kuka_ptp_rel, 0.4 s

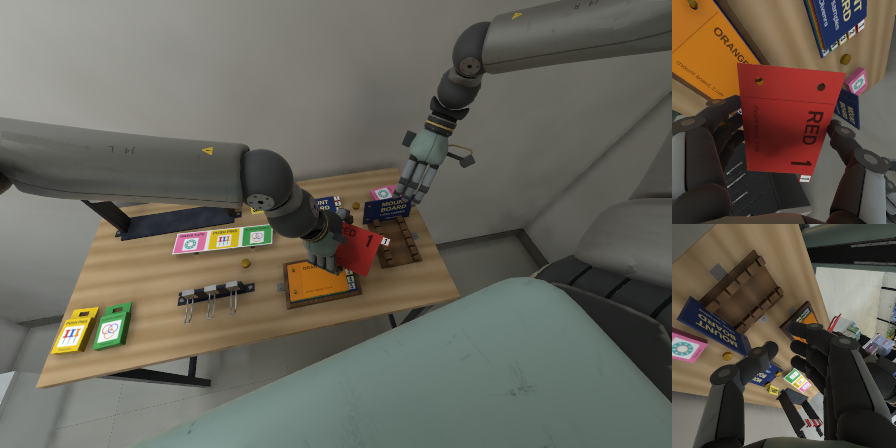R joints -41 126 22 104 -54 50 -6, 433 -334 199, -27 43 -86, -68 55 48, 13, tips 0 -16 145, 23 15 147, 0 15 147, -23 14 146. L joints 100 5 -106 115 -53 -14 -32, 400 -148 139, 16 -40 -90, 62 -67 41, 96, tips 0 59 145, 23 -54 146, 0 -54 147, -23 -54 146. Torso joints 759. Base. Head -22 55. Camera 122 -30 655, 53 -21 -82, -37 -93 0

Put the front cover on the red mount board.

R: PTP_REL {A1 -0.49, A2 8.79, A3 -3.22, A4 0.22, A5 2.69, A6 -10.64, A7 -14.56}
R: GRIP(13.4)
L: PTP_REL {A1 -1.76, A2 -5.99, A3 0.11, A4 -6.73, A5 -11.93, A6 8.28, A7 22.03}
L: GRIP(81.2)
